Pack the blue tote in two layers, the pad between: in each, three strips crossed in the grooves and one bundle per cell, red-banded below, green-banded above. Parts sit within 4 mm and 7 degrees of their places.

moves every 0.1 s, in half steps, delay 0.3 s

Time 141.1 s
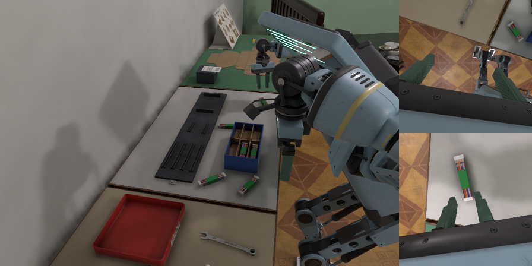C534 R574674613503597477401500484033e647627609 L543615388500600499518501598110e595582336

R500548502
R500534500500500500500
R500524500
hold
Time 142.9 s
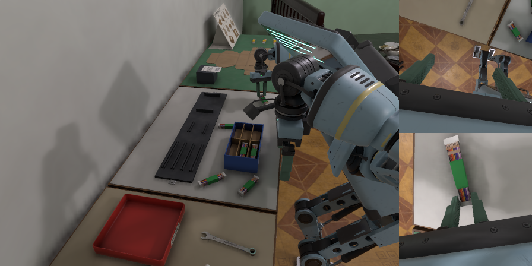C534 R573686616504597477401500484022e645627610 L543615388500600499518501598110e595582336

R458478401506510500500
R456484397504510502500
R456486395504510502500
R456486397504512500500
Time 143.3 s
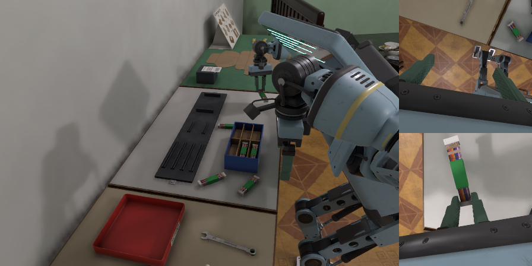C534 R569674605503598480401500487022e644627610 L543615388500600499518501598110e595582336

R456486397506512500500
R456486397506510500500e414500501 Le500500500
R456484397506510500500
R456484399506512500500
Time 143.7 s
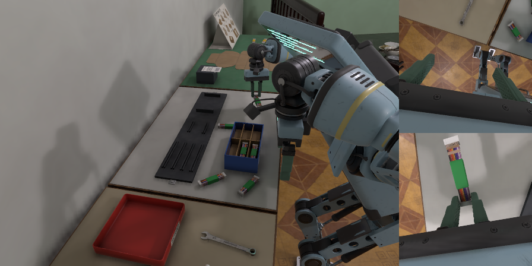C534 R558671580501599484400500497022e633628612 L543615388500600499518501598110e595582336

R458486397504512500500
R456484397504512502500e390488470
R458486399506510500500
R458486399506510500500
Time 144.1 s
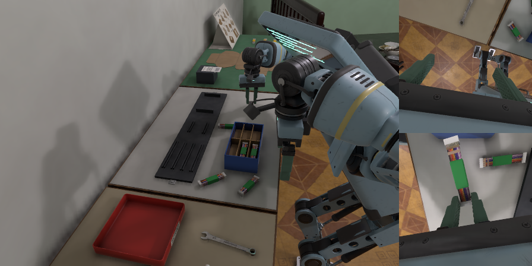C534 R549667558500599489400500505022e612628611 L543615388500600499518501598110e595582336

R456486397504512500500
R456484397504512500500
R456484397506510500500e403476423
R456486397506510500500e411474415
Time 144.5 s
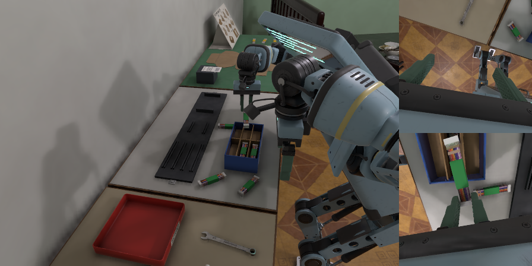C534 R540664535499600493401500512022e587626602 L543615388500600499518501598110e595582336

R458486401506510500500e421476411
R463488407504510500500
R471490432502508500500
R481492456502504500500
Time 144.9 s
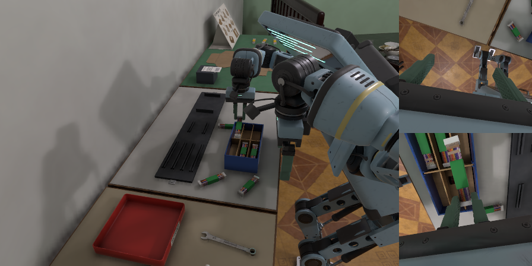C534 R531661513500600498402500521022e566621585 L543615388500600499518501598110e595582336

R492496480
hold
hold
hold
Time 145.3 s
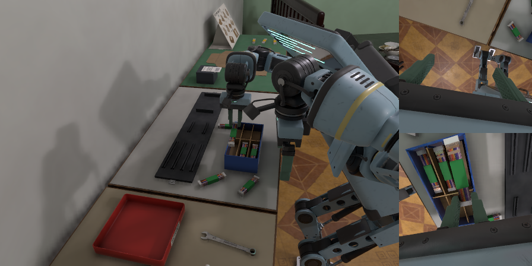C534 R525659500500600500403500525022e555618570 L543615388500600499518501598110e595582336

R500500500
R500506498500502500500
R500518498
R502536500
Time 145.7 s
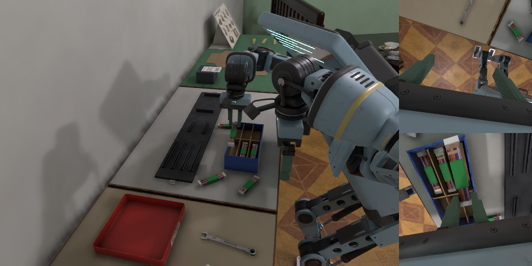C534 R525659500500600500403500525022e555618569 L543615388500600499518501598110e595582336

R502552500
R500558500
R500554500
R500542500
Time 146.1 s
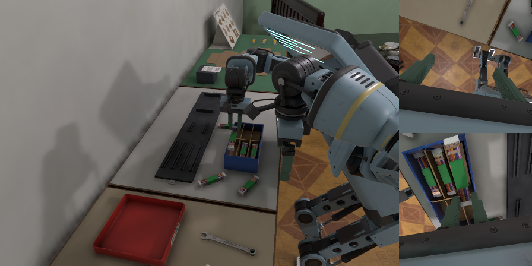C534 R525664499500600500403500526022e554620569 L543615388500600499518501598110e595582336

R500528500
R500514500500500500503
R500506500
hold
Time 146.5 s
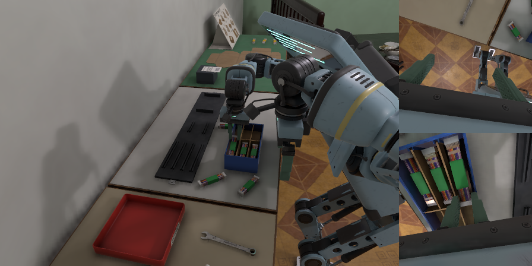C534 R525675499500600500403500526022e554627570 L543615388500600499518501598110e595582336

hold
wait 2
R502486498
R504474490498502502500
R511474464494512502500
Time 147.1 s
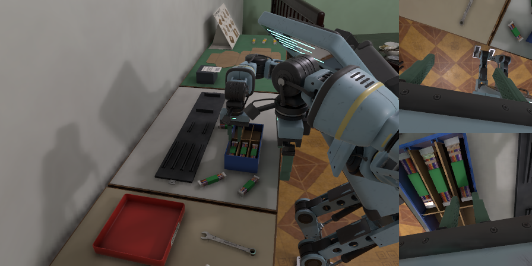C534 R525676499500600500403500526025e554628570 L543615388500600499518501598110e595582336

R521482434490522502508e484486468
R527494412488526504500
R529504402486530506500
R530510398486532508500
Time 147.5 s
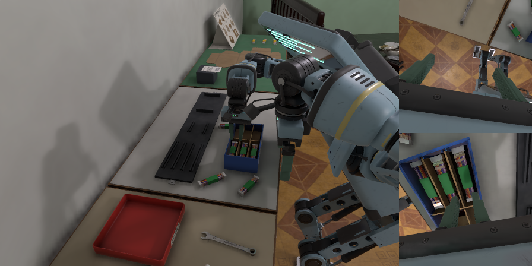C534 R527672494499600497405500532025e554626569 L543615388500600499518501598110e595582336

R528508400486530508500
R529508404486528508500
R527508412488528508500
R519506436492520506500
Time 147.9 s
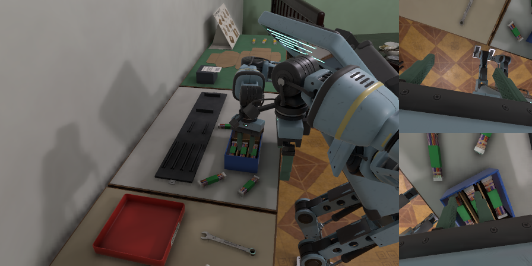C534 R533672473493599489414499552033e548626557 L543615388500600499518501598110e595582336

R511504462494512504500
R506502482496506502500
hold
hold
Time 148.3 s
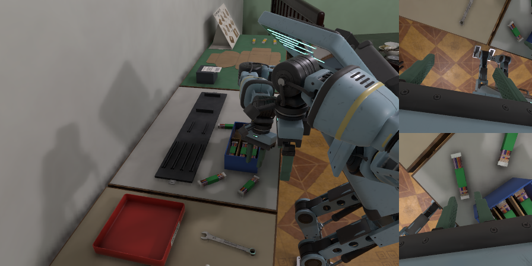C534 R538674457485598484425500566033e544627543 L543615388500600499518501598110e595582336

hold
R504508506500500500496
R510522512
R510544514
R508562510
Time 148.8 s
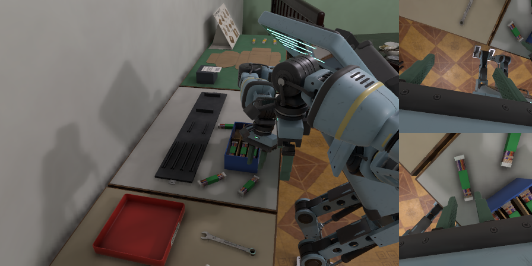C534 R539674455485597483426500567033e544627542 L543615388500600499518501598110e595582336

R504560504
R502550500e502522500
R500534500e500510500
R500522500
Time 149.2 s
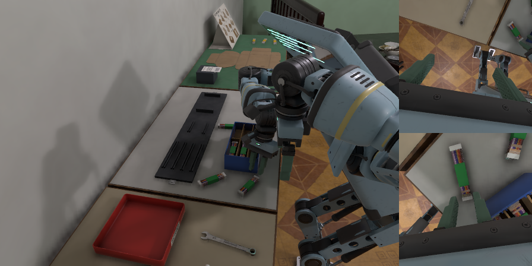C534 R541685458485597483426500567029e545632544 L543615388500600499518501598110e595582336

R500512500
R500502500
hold
R500500500500500500491
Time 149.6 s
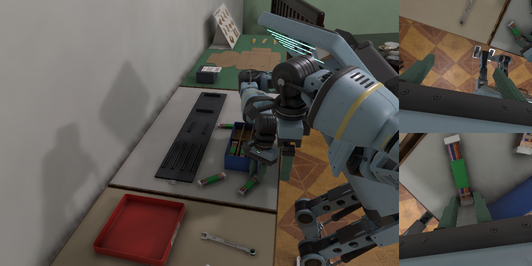C534 R541691458485597483426500567029e545636544 L543615388500600499518501598110e595583336

hold
hold
hold
hold
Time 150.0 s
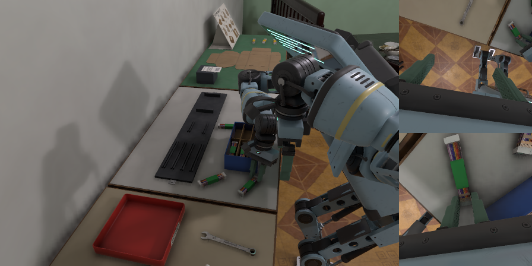C534 R541691458484597483426500567022e545636544 L543615388500600499518501598110e595582336

hold
R500486500
R500468500
R498440500
R500418504
R502408518502496498500
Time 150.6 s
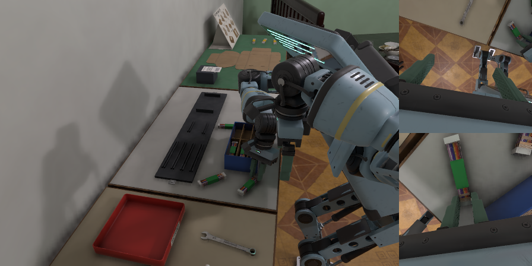C534 R541689458484597483426500567022e545635544 L543615388500600499518501598110e595582336

R507414540504492498500
R513440570506486496500
R517470594508480494500
R522488608510478492500
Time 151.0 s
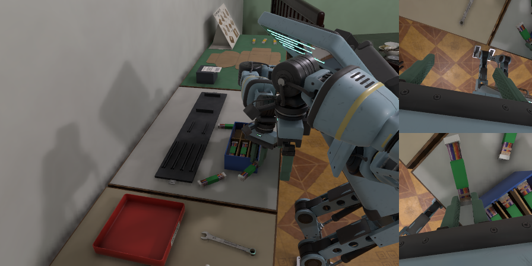C534 R541672460485597483424500565022e545627545 L543615388500600499518501598110e595582336

R522496610510476492500e541500591
R522498608510476494500e547500589
R520498608510478494500e553500585
R520498610510478494500
